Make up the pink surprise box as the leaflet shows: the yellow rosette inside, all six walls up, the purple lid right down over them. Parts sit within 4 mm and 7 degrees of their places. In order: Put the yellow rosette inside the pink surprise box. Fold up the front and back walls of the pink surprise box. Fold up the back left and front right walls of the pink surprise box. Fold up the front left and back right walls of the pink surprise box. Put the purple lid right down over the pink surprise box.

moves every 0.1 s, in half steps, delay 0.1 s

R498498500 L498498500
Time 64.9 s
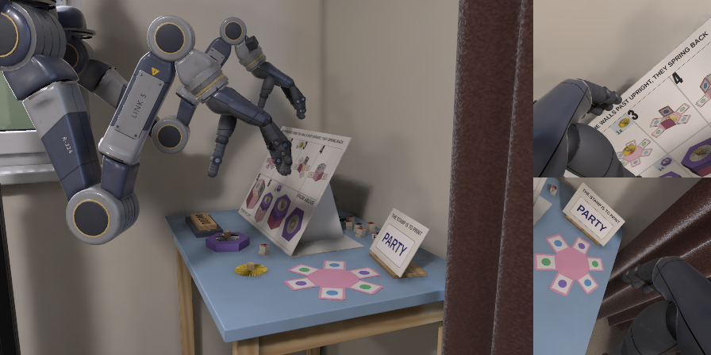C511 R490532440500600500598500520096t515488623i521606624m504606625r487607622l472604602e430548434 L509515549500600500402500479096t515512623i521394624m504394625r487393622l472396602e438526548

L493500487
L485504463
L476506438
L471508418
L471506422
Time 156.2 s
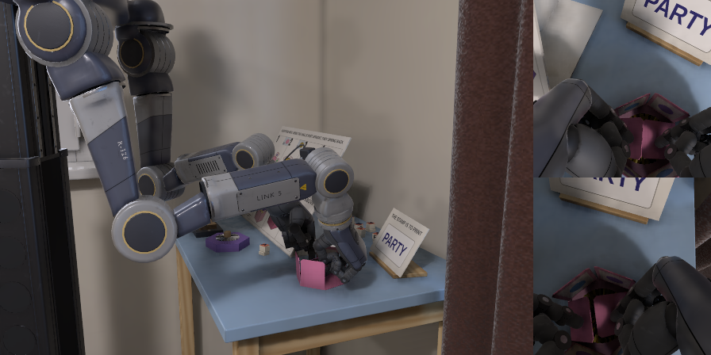C511 R526587460456581540589545506000t521544580i517547624m506543574r490540566l478539560e451550416 L519583471520580443451458424000t521456581i517452624m506456575r490460566l478461560e435553524

Ri500502501
Ri500501500 Le495500492
Ri499504502
Ri500500501 Le493500491
Ri499504502
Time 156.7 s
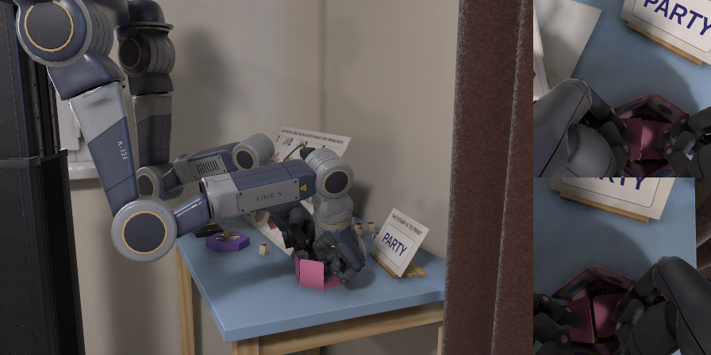C511 R526587460456581540589545506000t521544580i518546623m506543574r490540566l478539560e451550416 L519583471519580443451458424000t521456581i517452624m506456575r490460566l478461560e434553523

Ri500501500 Le493500489
hold
Le493500489
Ri499503501
Ri499504501 Le493500487
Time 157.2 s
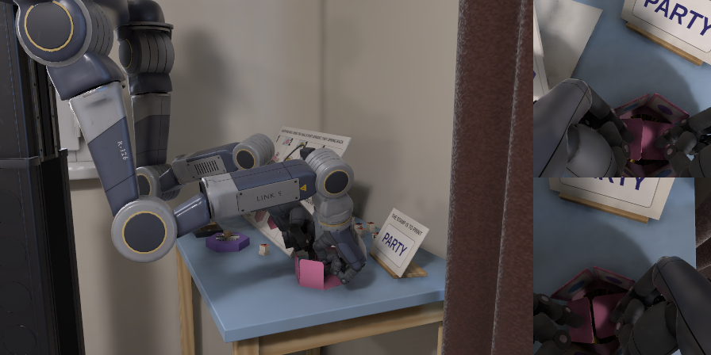C511 R526587460456581540589545506000t521544580i518546624m506543574r490540566l478539560e451550416 L520583471520580443451458424000t521456581i517452624m506456575r490460566l478461560e432553520

hold
Ri499504501 Le493498485
Ri500499500 Le490498481
Ri499503501
R500494498i500497499 Le493498489
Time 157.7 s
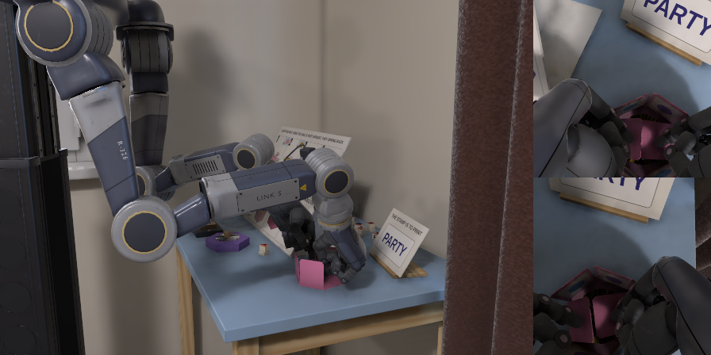C511 R526587460456581540589545506000t521544580i517548624m506543574r490540566l478539560e451550416 L519583471520580443451458424000t521456581i517452624m506456575r490460566l478461560e430553516

R502488496i500499500 L498498502
R507482493i500497499 L496496504
R511482491i500500501 L495494509
R513482487i500502501 L493494511502502500500
R515484485 L491492515506504499500
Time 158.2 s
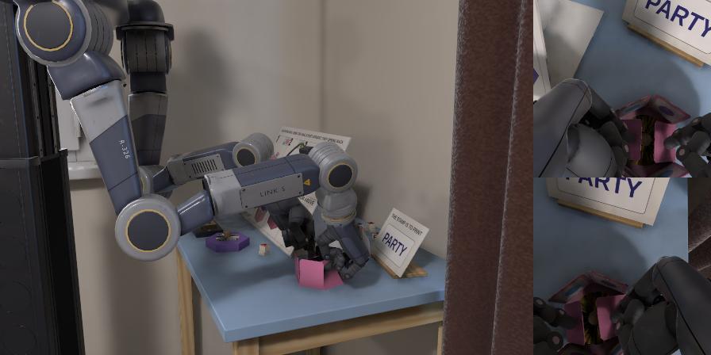C511 R528584459456581540589545506000t521544580i518546623m506543574r490540566l478539560e453549416 L519582472520580443451458424000t521456581i517452624m506456575r490460566l478461560e429553516

R515486485495494494500 L493492517512510501500
R515490485491486487500 L493494515518514500500
R513494485489482485500 L491494515520516500500
R511496485491484487500 L489496515520516502500
R509498487491486489500 L489498515518514502500
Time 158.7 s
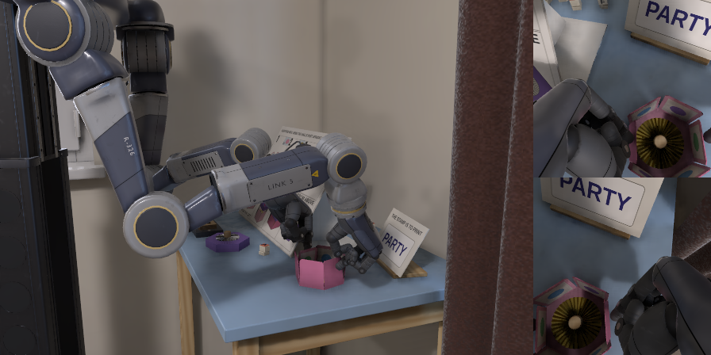C511 R532581454459586531591539511000t521544580i517548625m506543574r490540566l478539560e456548415 L517580476514587452443468424000t521456581i517452624m506456575r490460566l478461560e429553517

R509498489491488489500 L489498513514512501500
R503484492495492492500 L489486511510518499500
R495466492497494494500 L489470509506530497500
R493464491499492492500 L485468511504544496500
R491470491499492492500 L481478516504556496500
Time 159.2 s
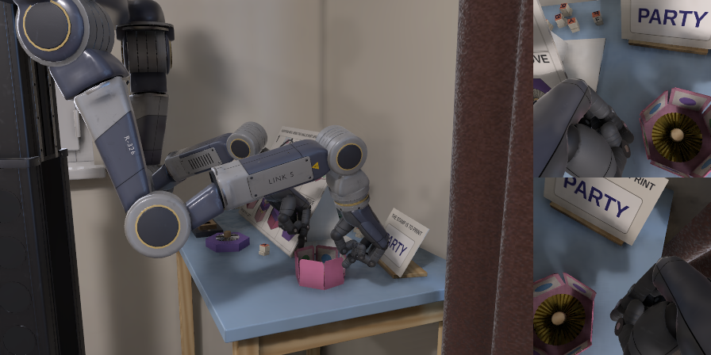C511 R534578451464591522593532518000t521544580i517548625m506543574r490540566l478539560e457547414 L515577480506592461430477433000t521456581i517452624m506456575r490460566l478461560e429553519

R491476489497492492500 L480488518503562494500
R491480487497490490500 L478494520503562492500
R491482487499490490500 L478500524501562492500
R491484487499490490500 L478502526501562492500
R489486485497490490500 L476504526501564492500e482490550
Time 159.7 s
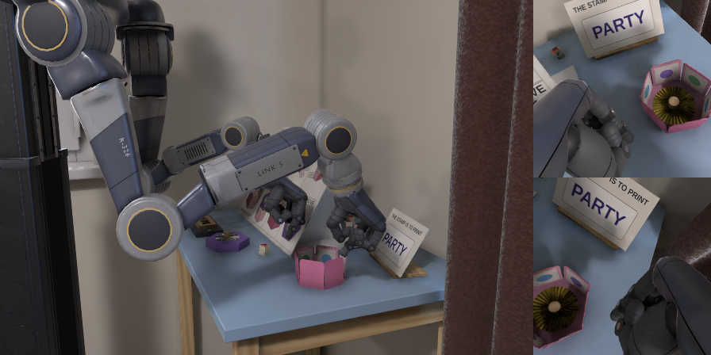C511 R532571447471594518594524526000t521544580i518548625m506543574r490540566l478539560e455548413 L509575485490593465403483481000t521456581i517452624m506456575r490460566l478461560e424552534

R489488485497488490500 L474506528501564492500e484490548
R491488485499488488500 L473508531499562490500e485490539
R490488483499490488500 L473512533499562490500e487490531
R488488481499490488500 L471512535499564490500e494490527
R488490481499488486500 L469510535497564490500e500492526
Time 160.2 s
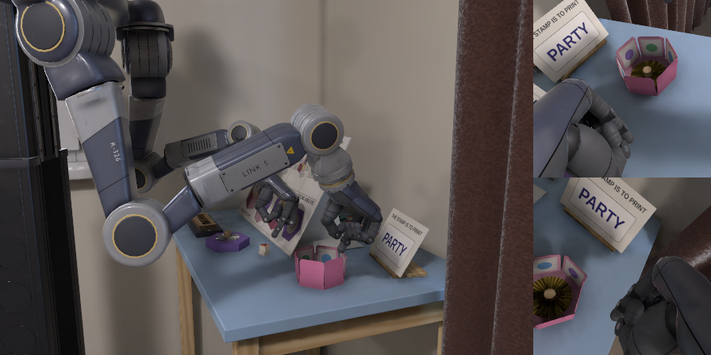C511 R530568443479597513592515535000t521544580i518548625m506543574r490540566l478539560e450550412 L502577494480595475409491539000t521456581i517452624m506456575r490460566l478461560e420549546

R488490479501486486500 L467512537497562490500e504492528
R486490479501486486500 L467512539497562490500e507488532
R486490477501486484500 L464510543497562488500
R484490475500484482500 L460508546497562488500
R481488472500484480500 L454504550499562486500
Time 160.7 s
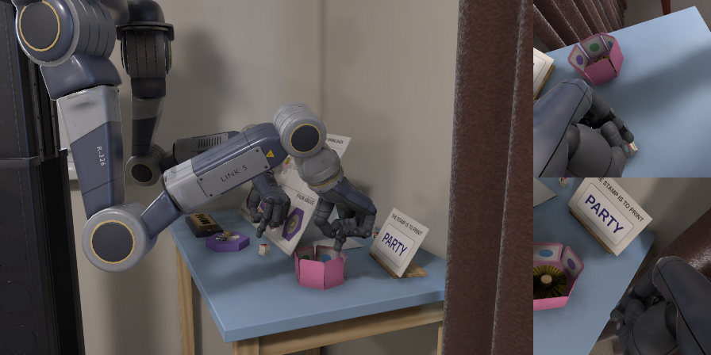C511 R528565437492599511588502547000t521544580i518548625m506543574r490540566l478539560e443551413 L493580506478596486446500584000t521456581i517452624m506456575r490460566l478461560e420546555

R481488466502482478500 L449498553501560484500
R478488460506478475500 L440484552502550480500
R476486456505478471500 L434468544506538475500
R479490464506482475500 L442464527508518477500
R484492475505486484500 L459470510509502483500
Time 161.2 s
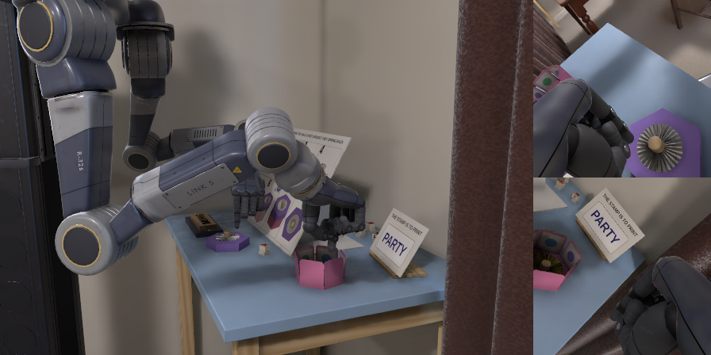C511 R523562427512598514576481562000t521544580i518548625m506543574r490540566l478539560e433553415 L479577520491600496494504600000t521456581i517452624m506456575r490460566l478461560e413538566

R493496485 L478482500507496489500
R497500494500498498500
hold
hold
hold
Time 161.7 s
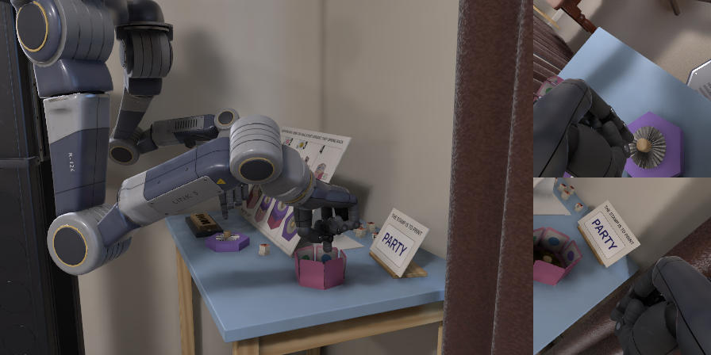C511 R521561424519597517570474566000t521544580i518548625m506543574r490540566l478539560e431553416 L474573521500600500494500600000t521456581i517452624m506456575r490460566l478461560e404534566

hold
L498498498
L498498498
R498498500
L498500498
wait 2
Lt500500501i500499501
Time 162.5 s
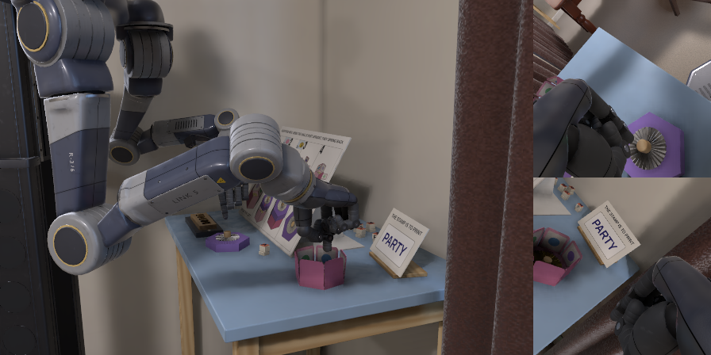C511 R521561424519597517570474566000t521544580i518548625m506543574r490540566l478539560e431553416 L474573521500600500494500600000t521456581i517452624m506456575r490460566l478461560e404534566

Lt499500513i499487504m500500508
R498500498 Lt497514535i500472505m499492528
Lt495541542i502453501m499466546l501500500
Lt495553528i504458497m500443540
Lt497539510i504475497m501446522
Lt499521499i503485496m501474504
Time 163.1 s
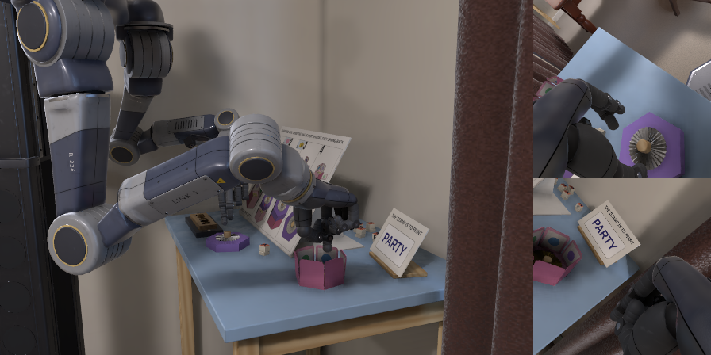C511 R521561424519597517570474566000t521544580i518548625m506543574r490540566l478539560e431553416 L474573521500600500494500600073t516498625i519405627m505415625r490460566l478461560e404534566

Lt500509498i504492497m501488499
hold
hold
Li500499500m500498500
hold
hold
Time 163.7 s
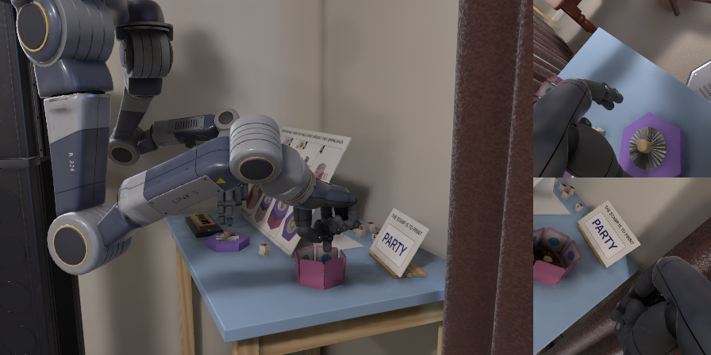C511 R521561424519597517570474566000t521544580i518548625m506543574r490540566l478539560e431553416 L474573521500600500494500600096t515512623i524394624m506394625r490460566l478461560e404534566

hold
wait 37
L496500496498500500500
L493500491496498502500
L490500483494496505500
L490500477492494505500e492512481
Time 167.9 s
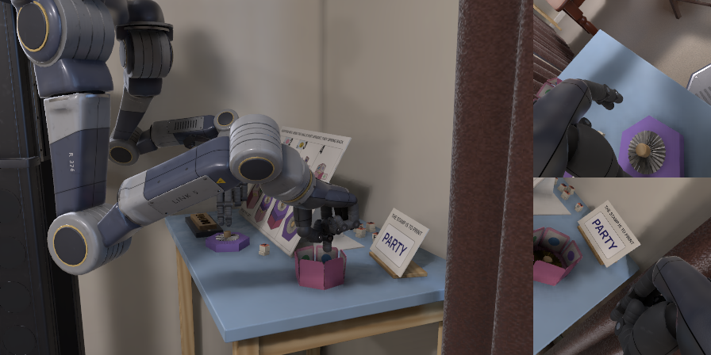C511 R521561424519597517570474566000t521544580i518548625m506543574r490540566l478539560e431553416 L473573520499600498493502600096t515512623i523394624m506394625r490460566l478461560e403534566

L489498471491492507500e489516471
L487496463489490509500e491516469
L486496457487490509500e489516467
L490492453483490510500e490518461
L493488448481488510500e492518457
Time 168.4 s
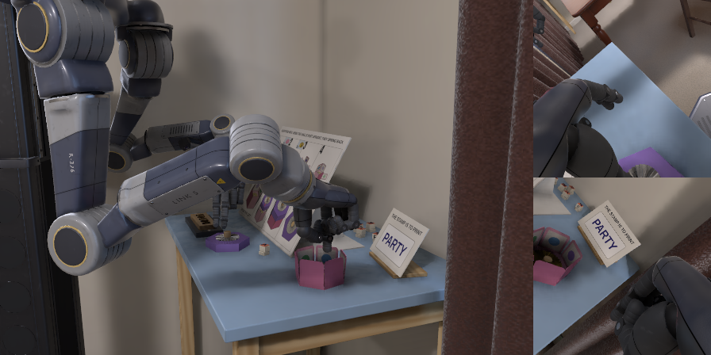C511 R521561424519597517570474566000t521544580i518548625m506543574r490540566l478539560e431553416 L470572510492599487484512598096t515512623i523394624m506394625r490460566l478461560e401538559

L497484442481488510500e494520452
L503476440481488508500e499522448
L508468437479488508500e503522446
L515464438476488506500e509522443
L521458440478488504500e515522444
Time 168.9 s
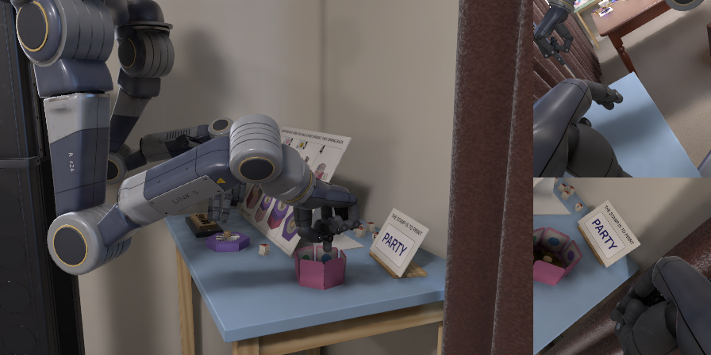C511 R521561424519597517570474566000t521544580i518548625m506543574r490540566l478539560e431553416 L471566492486593467471528592096t515512623i523394624m506394625r490460566l478461560e400543545

L527450443478488504500e521522446
L532444449478488502500e529522447
L536440457480488500500e536520451
L541436464482490498500e544518456
L544434472486490495500e551516465
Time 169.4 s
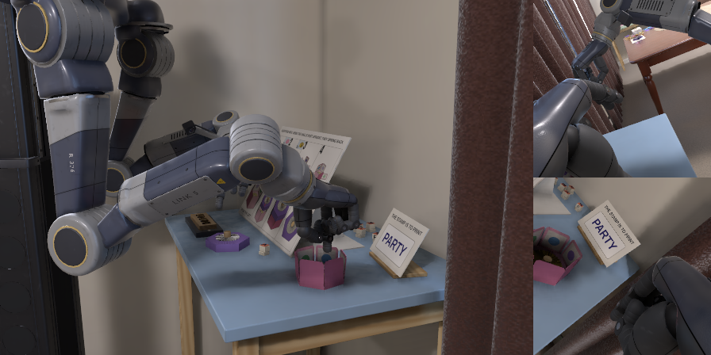C511 R521561424519597517570474566000t521544580i518548625m506543574r490540566l478539560e431553416 L480551477489585448461544581096t515512623i523394624m506394625r490460566l478461560e407549530

L542434480488490495500e556514473
L541434488491492495500e561512483
L540438496495492494500e564508492
L539444505497492494500
L535452513501492494500
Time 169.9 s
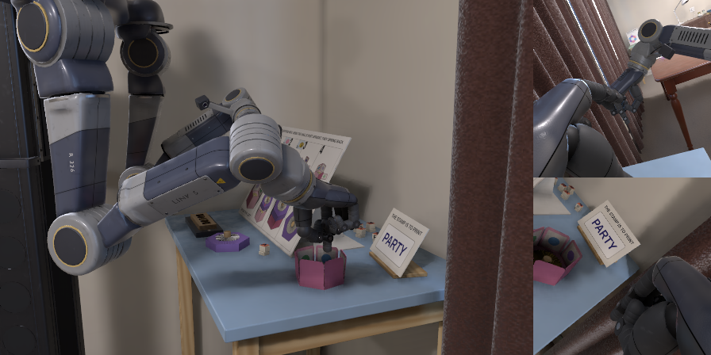C511 R521561424519597517570474566000t521544580i518548625m506543574r490540566l478539560e431553416 L493533473497581441457552573096t515512623i523394624m506394625r490460566l478461560e423553524

L530458517506492495500e556500525
L524466524510490497500e552498540
L523474532512488499500e548494548
L517484533514490501500e541492553
L513494535516490503500e531488555
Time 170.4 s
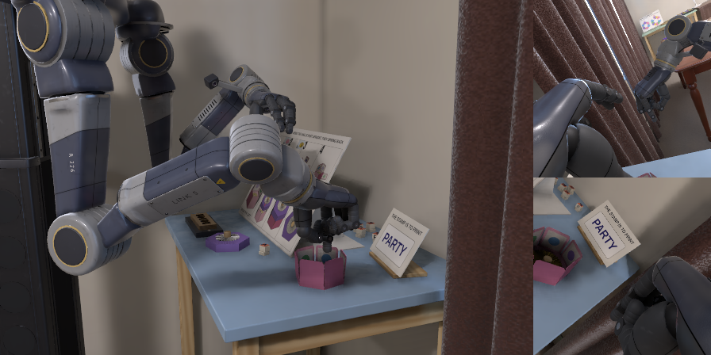C511 R521561424519597517570474566000t521544580i518548625m506543574r490540566l478539560e431553416 L501524479505585448452548573096t515512623i523394624m506394625r490460566l478461560e439553531

L510502539518488504500e523486560
L506510542521486506500e516482563
L500516544521486508500e506480564
L496520547519486512500e500478562
L494524547519486514500e495478561
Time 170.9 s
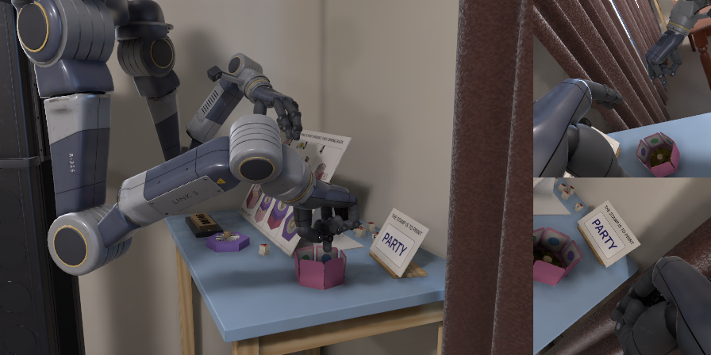C511 R521561424519597517570474566000t521544580i517548625m506543574r490540566l478539560e431553416 L503527491504594465440531574096t515512623i523394624m506394625r490460566l478461560e445548548

L490528547519486514500e487476559
L488528547517486515500e481476556
L486528545517486515500e478476550
L482528542515486515500e478476544
L481526538513486513500e475478538
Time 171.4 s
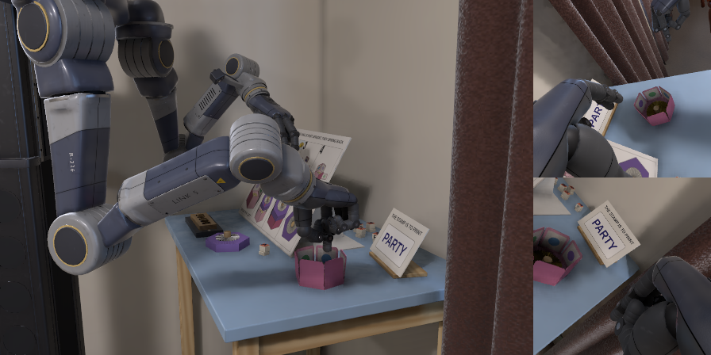C511 R521561424519597517570474566000t521544580i518548625m506543574r490540566l478539560e431553416 L500535505495598481428509568096t515512623i523394624m506394625r490460566l478461560e440542563

L481524536511488513500e477480532
L483522532511490513500e480482528
L484520526509490511500e482484524
L486514521507492507500e484486518
L487510515505494506500e487490513
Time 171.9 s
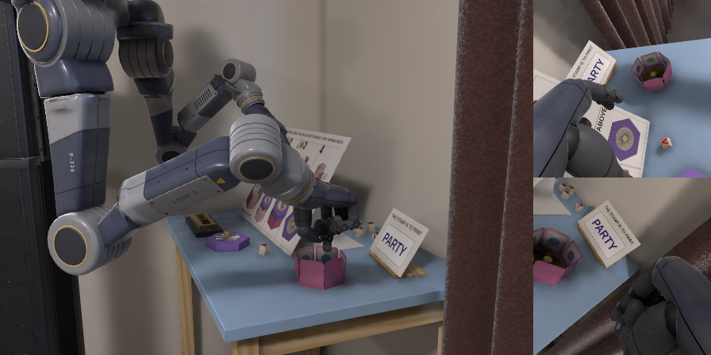C511 R521561424519597517570474566000t521544580i518548625m506543574r490540566l478539560e431553416 L496541514485598490420494560096t515512623i523394624m506394625r490460566l478461560e434537571

L489508509505496506500e493492509
L493504507e497494506
hold
hold
hold
hold
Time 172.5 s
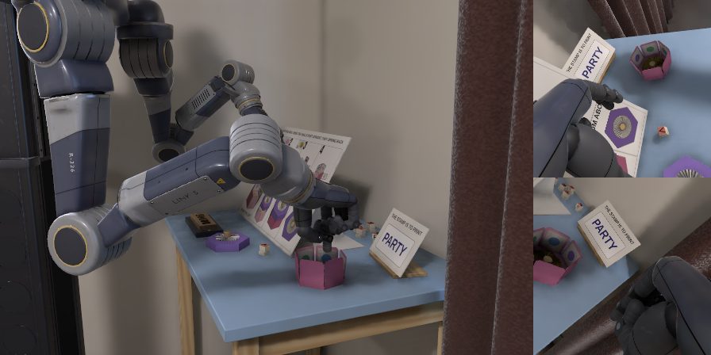C511 R521561424519597517570474566000t521544580i518548625m506543574r490540566l478539560e431553416 L494543517482598492419490558096t515512623i523394624m506394625r490460566l478461560e431535573

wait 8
L510498481502500498500
L525498462502500496500
L541508444503500494500
L556520433505500490500
L564528428505500490500
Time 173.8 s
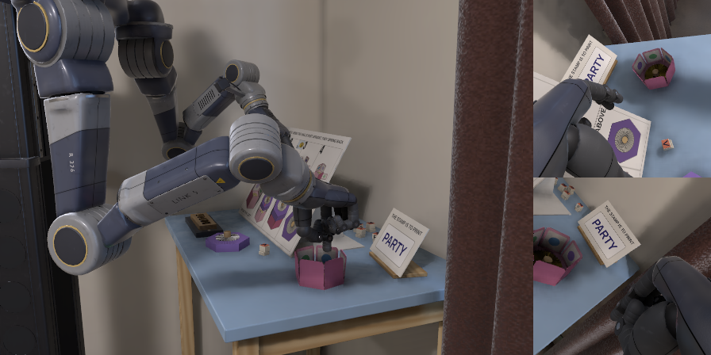C511 R521561424519597517570474566000t521544580i518548625m506543574r490540566l478539560e431553416 L500544509485599493419491558096t515512623i523394624m506394625r490460566l478461560e441535573

L568532430505498490500
L571538437505496488500
L573542443505496488500e554498471
L572544451503494488500e548496472
L567544460503492490500
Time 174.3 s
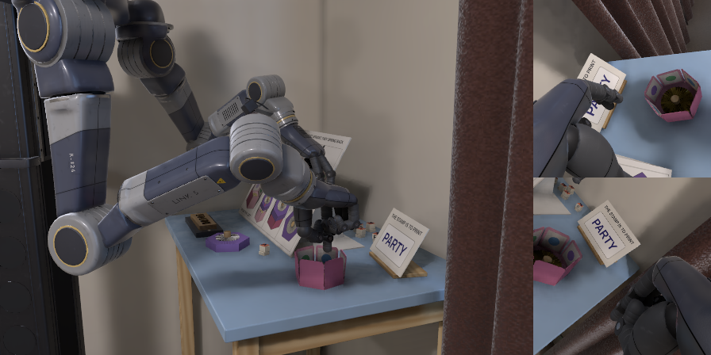C511 R521561424519597517570474566000t521544580i518548625m506543574r490540566l478539560e431553416 L519553491494600498417496556096t515512623i523394624m506394625r490460566l478461560e460534565

L550540473503494492500
L533530485
L514516495500498496500
L502504500
hold
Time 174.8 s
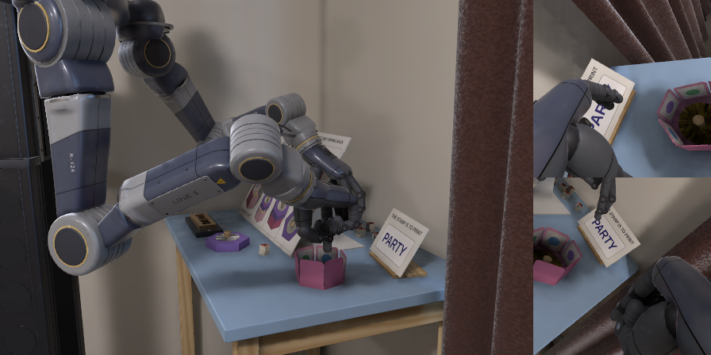C511 R521561424519597517570474566000t521544580i518548625m506543574r490540566l478539560e431553416 L531563484499600500415499553096t515512623i523394624m506394625r490460566l478461560e466534559

hold
hold
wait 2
L500500502
hold
hold
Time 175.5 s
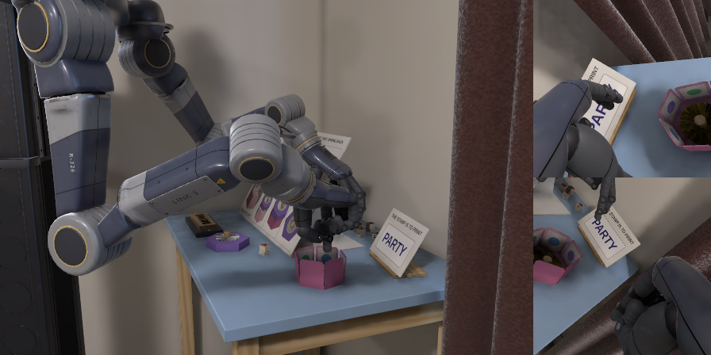C511 R521561424519597517570474566000t521544580i518548625m506543574r490540566l478539560e431553416 L532563484500600500415500552096t515512623i523394624m506394625r490460566l478461560e466535559

L498498500
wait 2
B497497502
B489488507
B479475513
R491496493502500500500 B472466518
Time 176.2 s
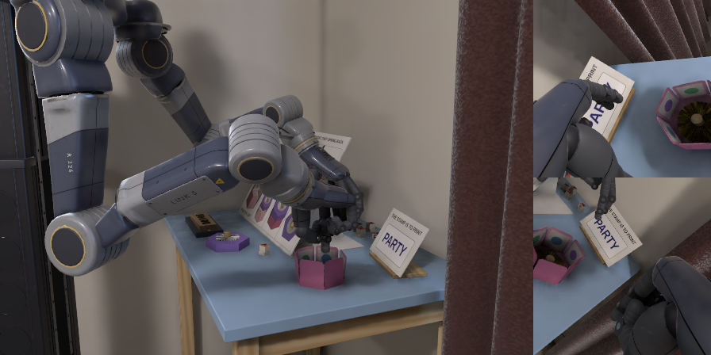C511 R520561423518597517570475567000t521544580i518548625m506543574r490540566l478539560e430553414 L529563484499600499414500551096t515512623i523394624m506394625r490460566l478461560e463535558

B468462521
B470464520
B476471516
B486483509
hold
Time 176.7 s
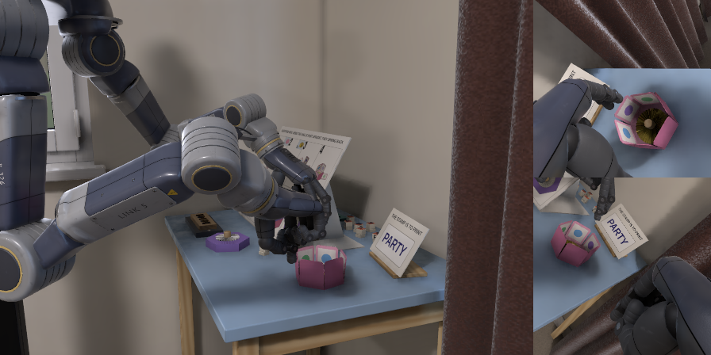C511 R506561410517597520565474572000t521544580i518548625m506543574r490540566l478539560e418553397 L511562472500600500411500545096t515512623i523394624m506394625r490460566l478461560e441535543

hold
hold
hold
hold
hold
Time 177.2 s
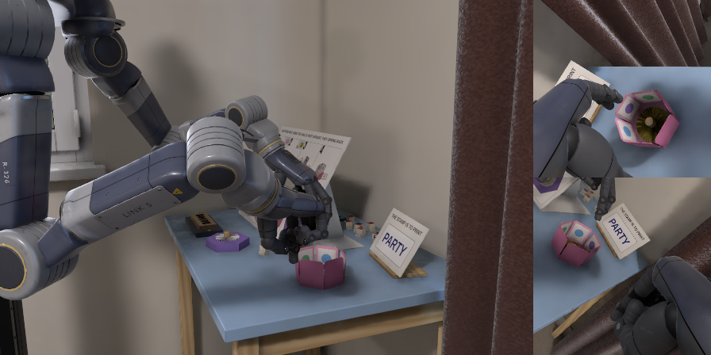C511 R507561412517597519565475572000t521544580i518548625m506543574r490540566l478539560e418553396 L512563473500600500411500545096t515512623i523394624m506394625r490460566l478461560e440535542

hold
hold
hold
hold
hold
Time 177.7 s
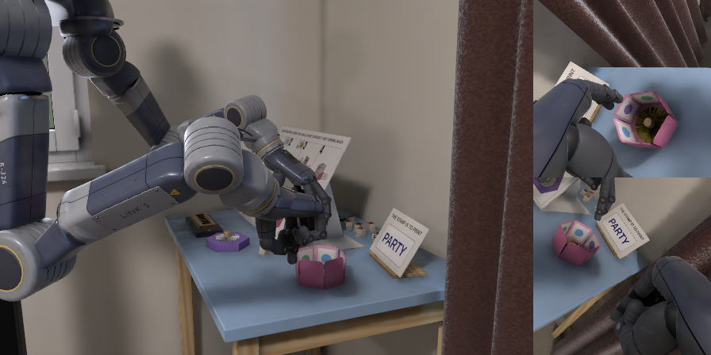C511 R507561411517597519565474572000t521544580i518548625m506543574r490540566l478539560e417553396 L512563473500600500411500545096t515512623i523394624m506394625r490460566l478461560e440535542

hold
hold
hold
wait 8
L483508516
L465518531498502500500
